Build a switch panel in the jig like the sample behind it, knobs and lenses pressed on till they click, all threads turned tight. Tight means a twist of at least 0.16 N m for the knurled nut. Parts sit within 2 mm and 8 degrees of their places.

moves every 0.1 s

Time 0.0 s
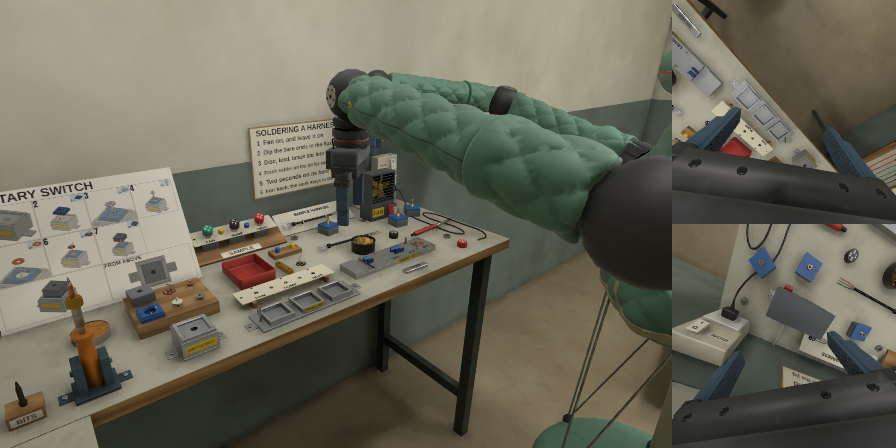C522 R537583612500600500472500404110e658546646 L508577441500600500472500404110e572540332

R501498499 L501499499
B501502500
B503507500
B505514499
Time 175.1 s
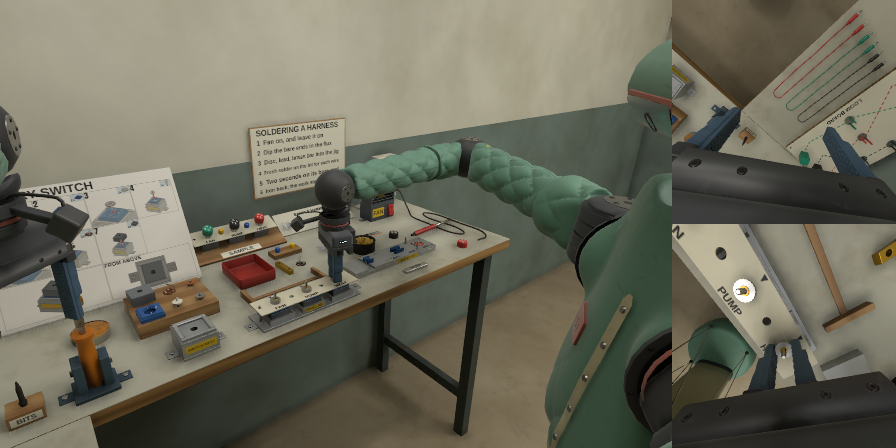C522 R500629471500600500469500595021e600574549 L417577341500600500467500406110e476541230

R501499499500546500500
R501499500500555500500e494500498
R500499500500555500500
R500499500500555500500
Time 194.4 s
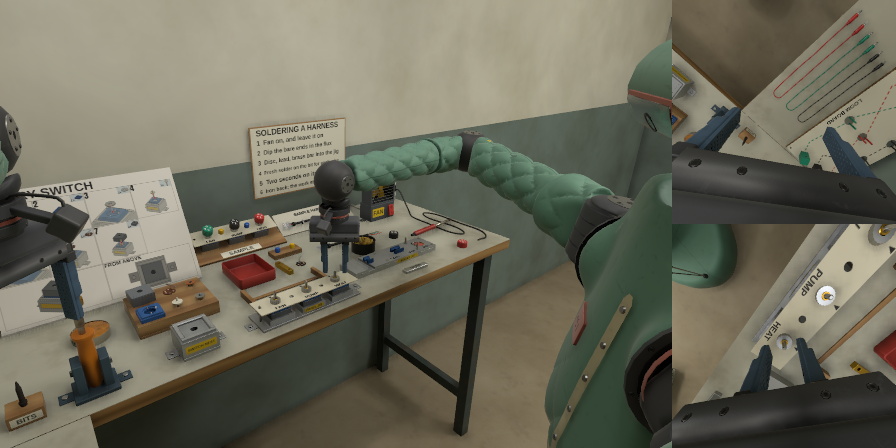C522 R500623471500600500400500505034e600570548 L417577341500600500467500406110e476541230

R504483506
R507489512500502500500
R510494516
R511496517500502500500
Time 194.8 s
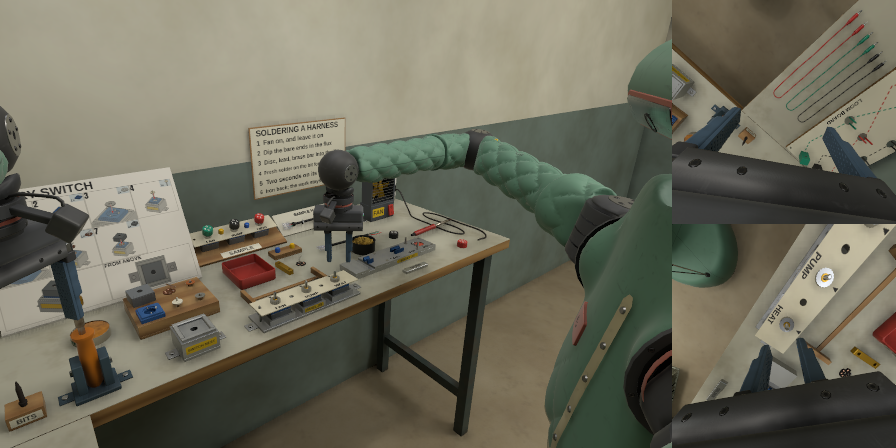C522 R503619476500600500400500507034e605569549 L417577341500600500467500406110e476541230

R511497518
R510498517500502500500
R512498520500502500500
R513498523500502500500
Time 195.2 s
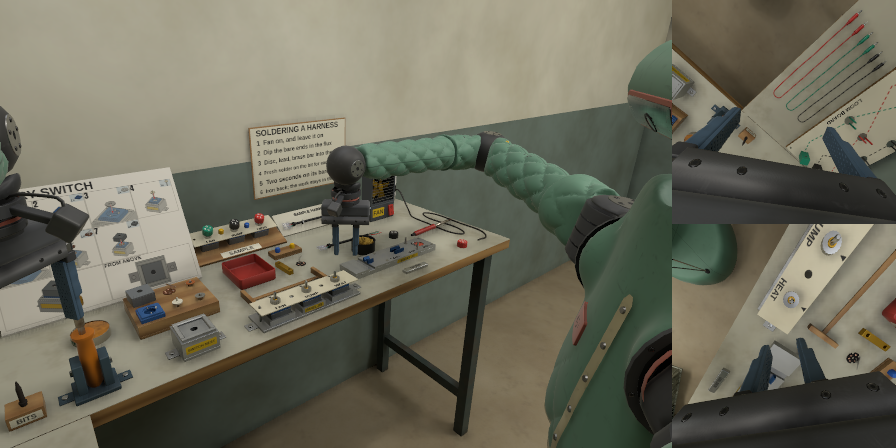C522 R508619485500600500401500510034e614570550 L417577341500600500467500406110e476541230

R516498528500503500500e526502502
R518499531500503500503
R521498537500504500500
R524499542500504500500
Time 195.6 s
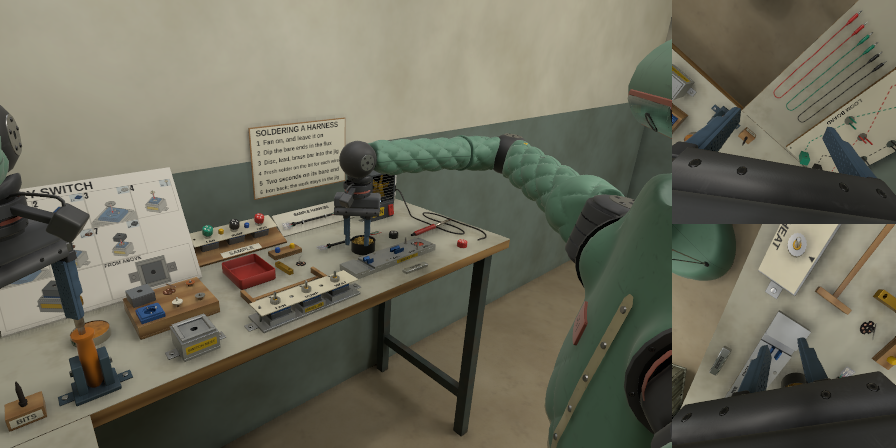C522 R516619500500600499401500516037e629573551 L417577341500600500467500406110e475541230

R526499546501505500500
R526499547501505500500
R526498547500505500500
R526498547500505500500
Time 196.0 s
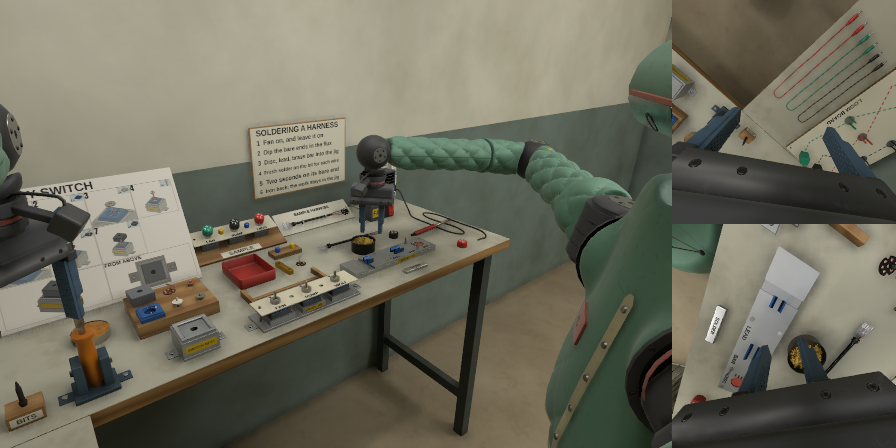C522 R527619520500600499403500523037e648577549 L417577342500600500467500406110e475541231

R527498548501505500500
R527499548501505500500
R527499547500505500500
R527499547500505500500
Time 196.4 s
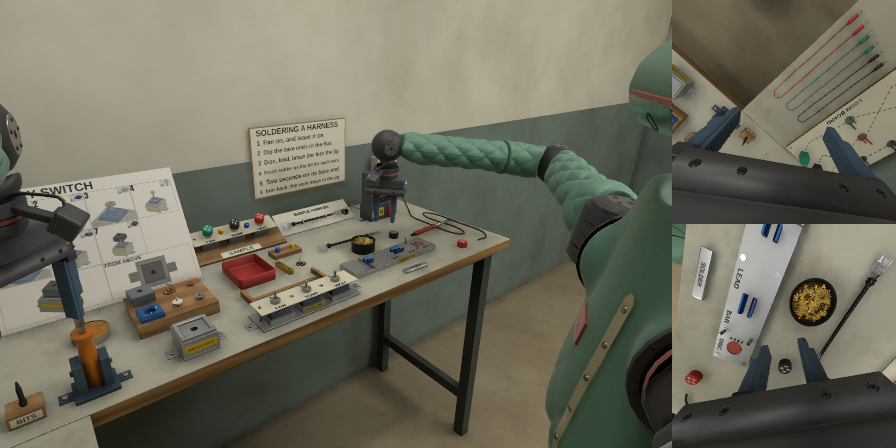C522 R539619541500600499405500530037e663580546 L417577342500600500467500406110e475541231

R526502547501505500500
R524506543501505500500
R517514529501504500500
R510521515501503499500e503505499 Le496501505
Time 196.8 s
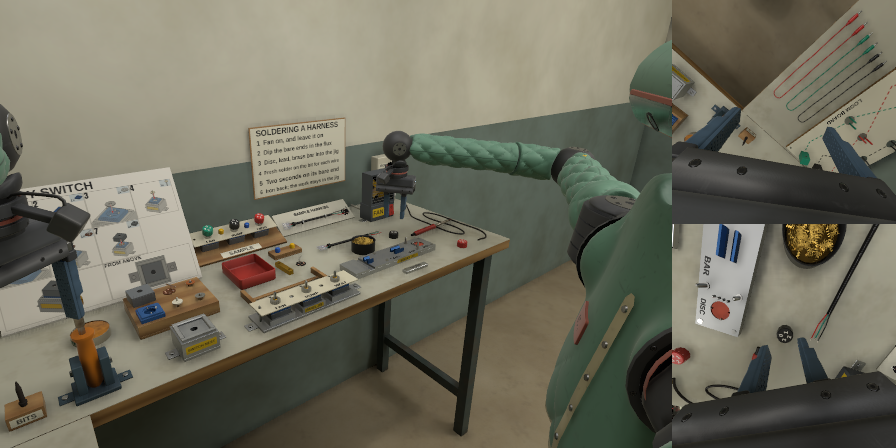C522 R547624557500600500407500536037e672581542 L417577342500600500467500406110e475541231

R503520504
R500514500
R501507499500500500500
R501500499
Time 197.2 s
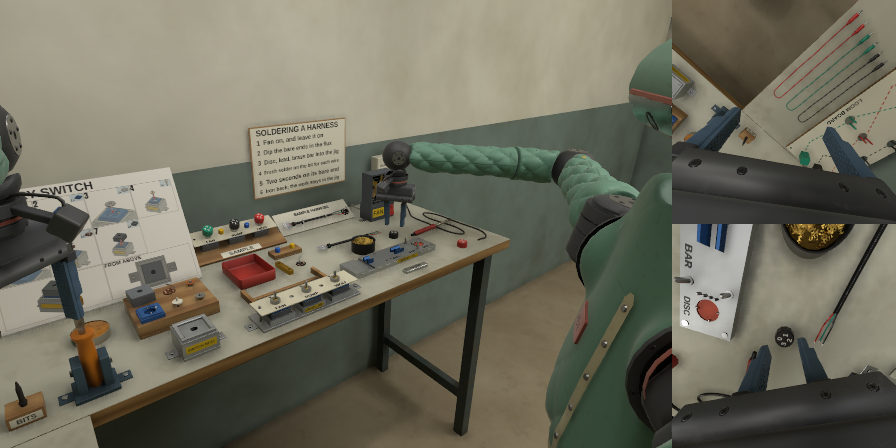C522 R548630557500600500407501537037e673582542 L417577342500600500467500406110e475541231

hold
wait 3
R500498498
R499498498
hold
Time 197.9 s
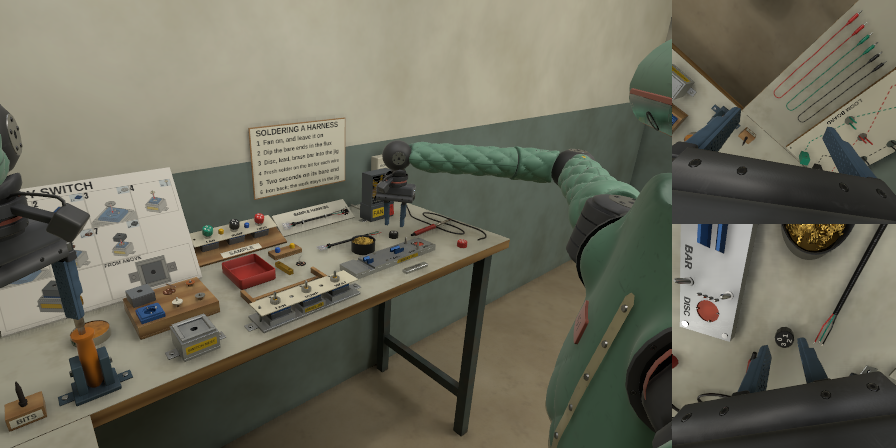C522 R547630557500600500407500537037e673582542 L417577342500600500467500406110e475541231

hold
hold
R501505499500501500500
R501513499
R501517499500501500500
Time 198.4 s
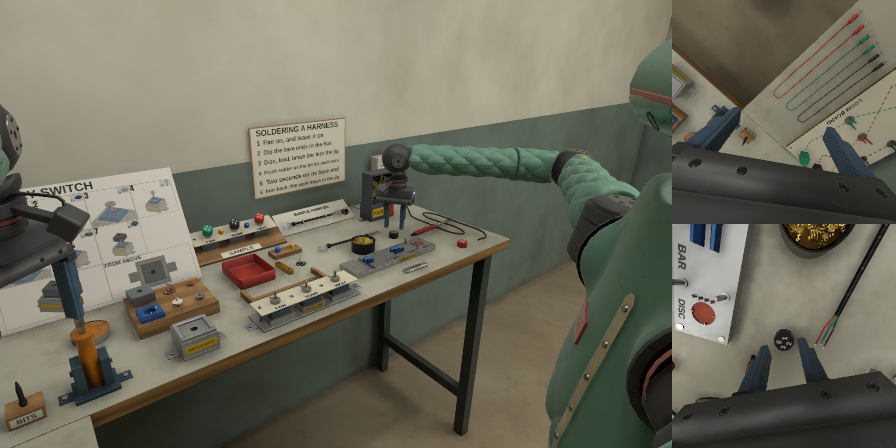C522 R547633557500600500407501538037e673582542 L417577341500600500467500406110e475541231

R501515498
R501511498
R501506499
hold
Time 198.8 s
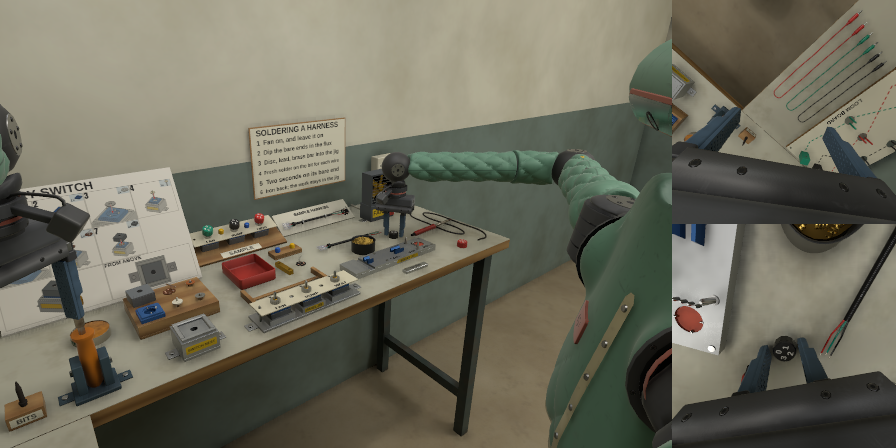C522 R547639557501600499407501538037e673582542 L417577342500600500467500406110e475541231

R500499499
R500498499501500501464
hold
R501498499500500500500
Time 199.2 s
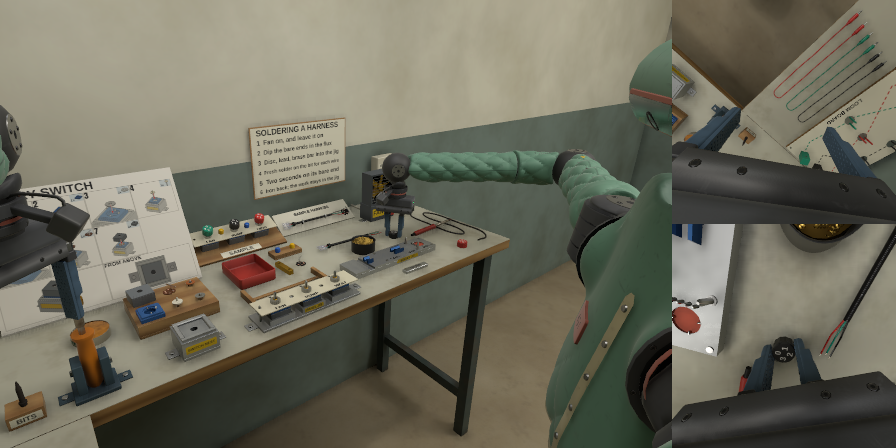C522 R547639557500600500407500538028e673582542 L417577342500600500467500406110e475541231

hold
hold
hold
R501488499
R501476499500497500500
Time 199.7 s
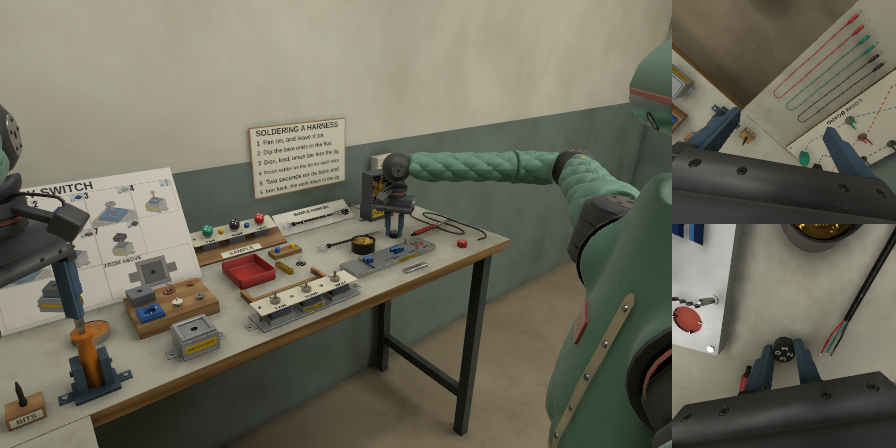C522 R547637557500600500407500538027e673582542 L417577342500600500467500406110e475541231

R500462498500486500500
R497454494500474500500
R489459481500467500500
R481469467500465500500
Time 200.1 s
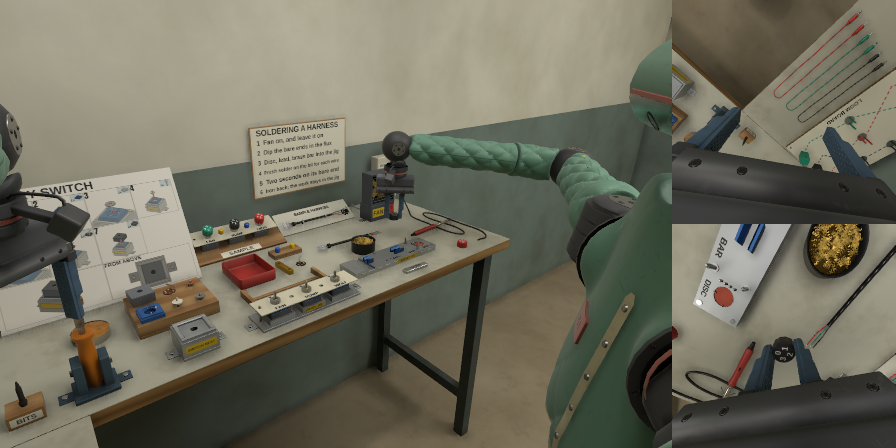C522 R545621554500600500400500506027e671581543 L417577341500600500467500406110e475541230

R475479458500465500500
R473486456500466500500
R472490454500465500500
R473492455500466500500
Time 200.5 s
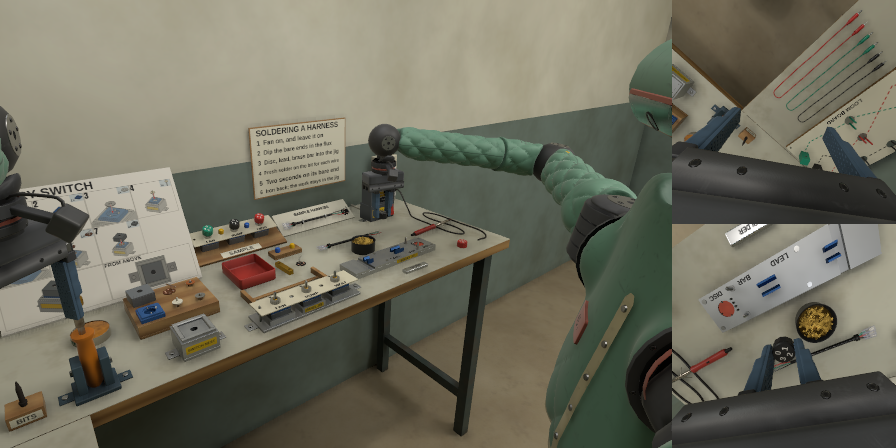C522 R533615536500600500411500455027e658578547 L417577342500600500467500406110e475541231

R473493455500466500500e459490508 Le497501504
R472492454500465500500e457489508
R472491455500466500500e455487506
R473494454499466500500
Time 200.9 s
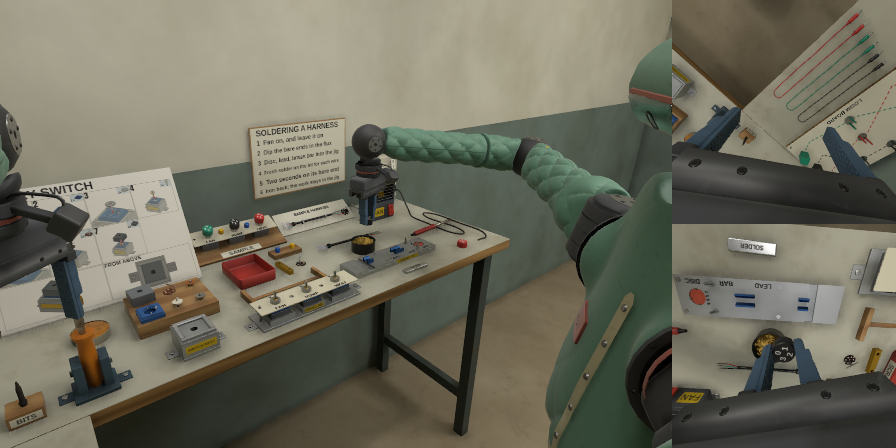C522 R521612517500600500444500417027e642574550 L417577342500600500467500406110e475541231

R472493453499465500500
R472492453500465500500
R471492454500465501500
R473493455500466501500e448490497
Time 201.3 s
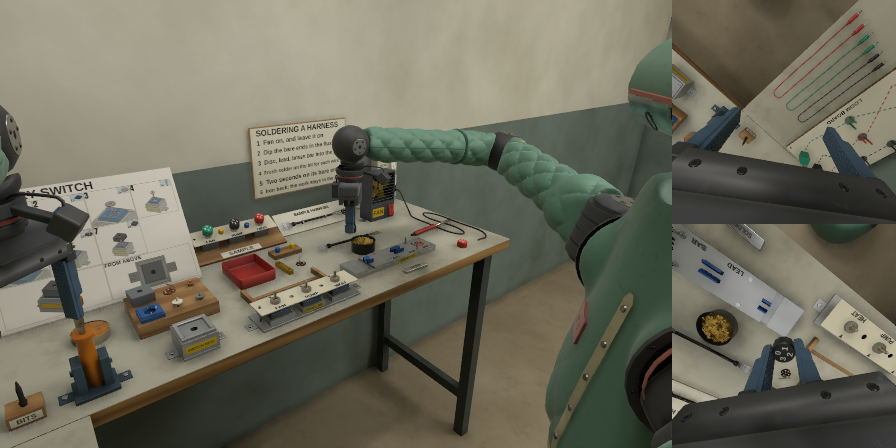C522 R509610498500600500493500400027e623570551 L417577342500600500467500406110e475541231

R472493454500465500500e445488495
R472492454500465500500e445489493
R472492454499465500500e445492491
R472493454499465501500e445492488
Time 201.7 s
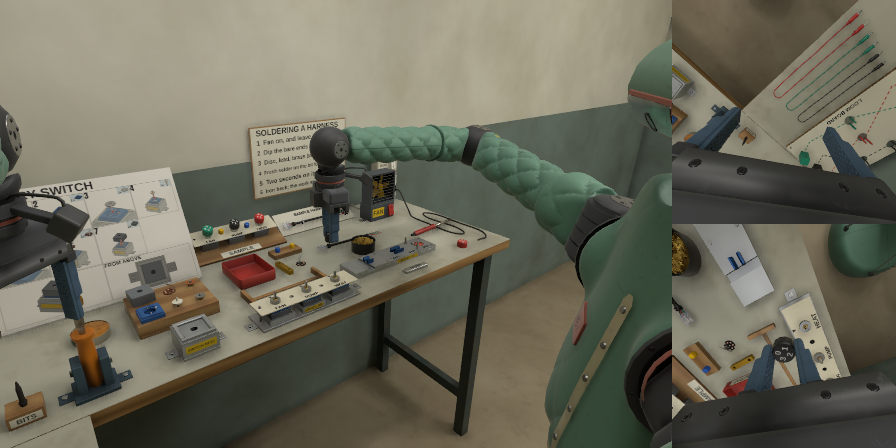C522 R496607479500600500544500410027e601565548 L417577341500600500467500406110e475541231

R473494456500466501500
R475496458500468500500
R481502467500473500500
R488508478500480501500
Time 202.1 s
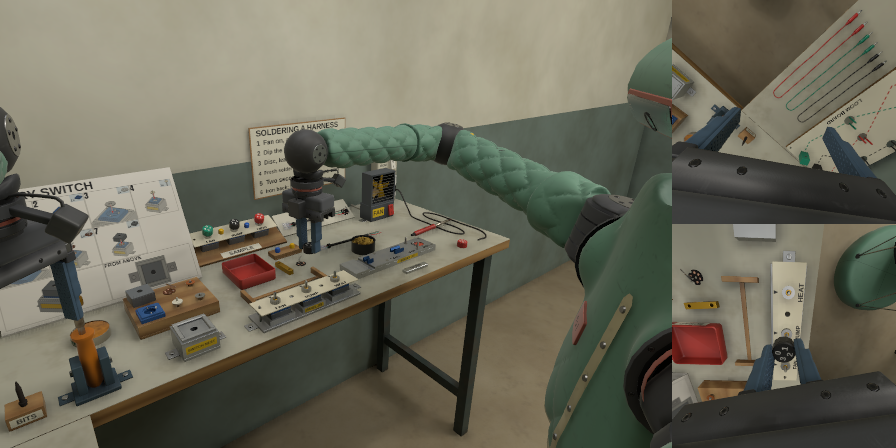C522 R485607462501600500580500440027e581563543 L417577341500600500467500406110e475541230

R495511490500489501500
R500510497
R501506500
hold
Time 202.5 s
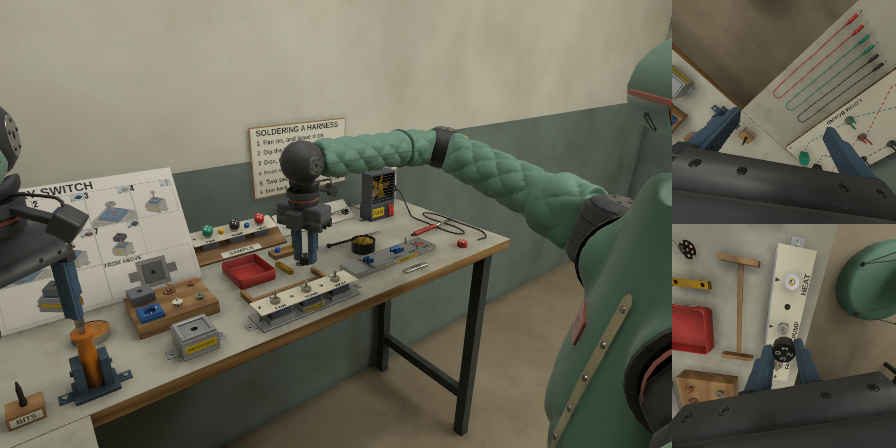C522 R484611459500600500585500448027e578565542 L417577341500600500467500406110e476541230

R501499500
hold
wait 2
R501499501
R502499502
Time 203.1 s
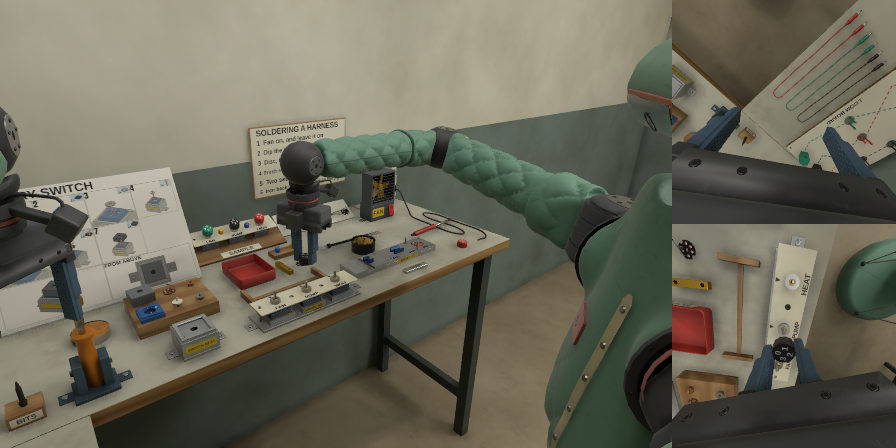C522 R484611459500600500585500447027e578565542 L417577341500600500467500406110e475541230

hold
hold
hold
R501509500
R500519499e496509500
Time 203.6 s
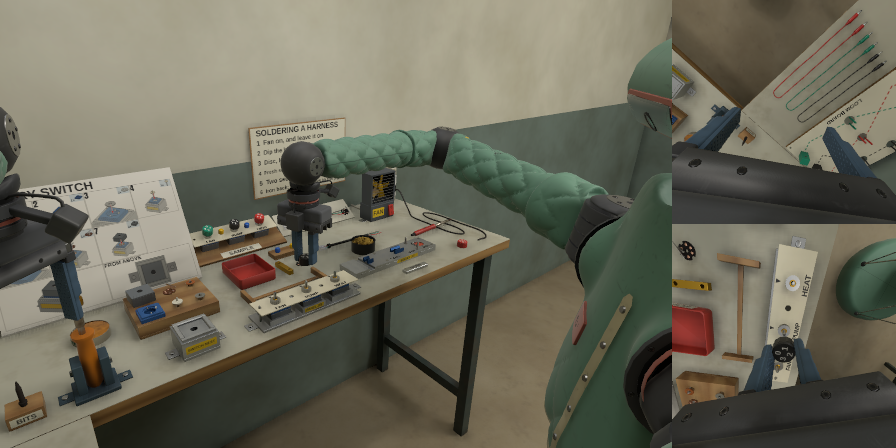C522 R484613459500600500585500447027e579566543 L417577341500600500467500406110e475541230

R500523499e495508499
R501521500
R502517500
R502512500
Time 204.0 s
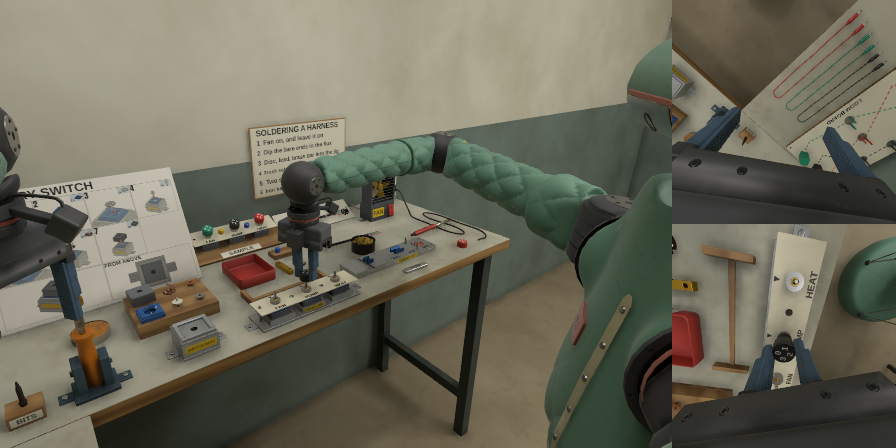C522 R484622459500600500585500447027e579569543 L417577341500600500467500406110e475541230

R501508500
R501507500
R501504500
hold
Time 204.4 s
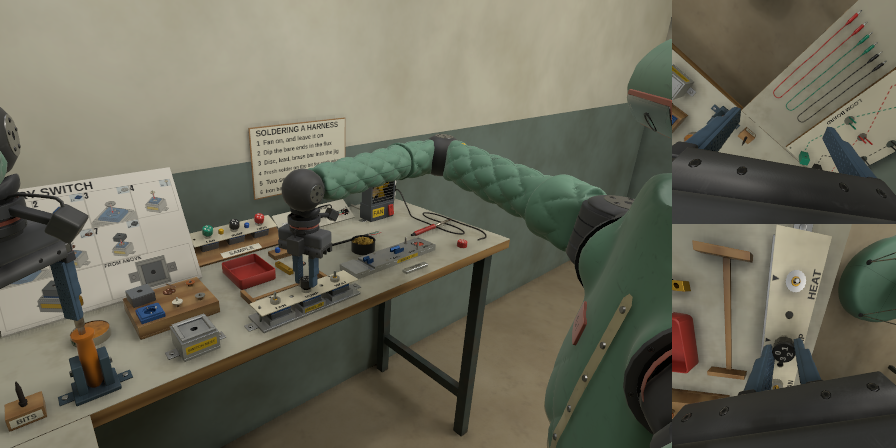C522 R484625459500600500585500447027e578571543 L417577341500600500467500406110e476541230

hold
R501503500
R501506500
R501509500
R501511500
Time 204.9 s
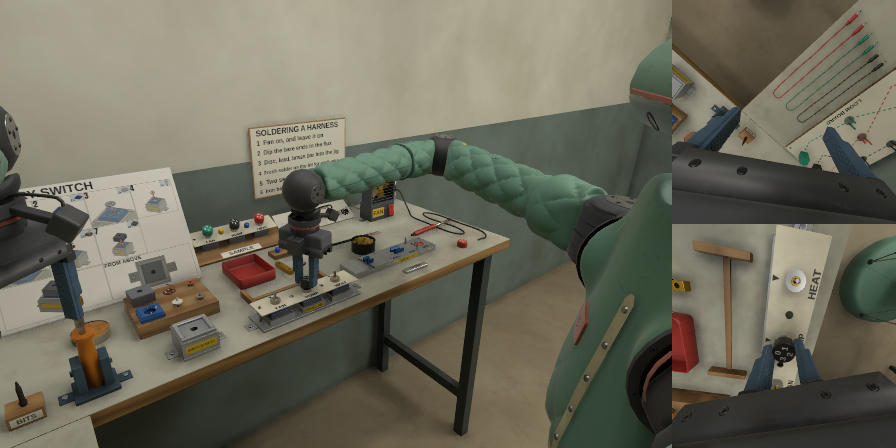C522 R484626459499600501585501447027e578571543 L417577341500600500467500406110e475541230

R501513500
R501514500
hold
hold
R502508500
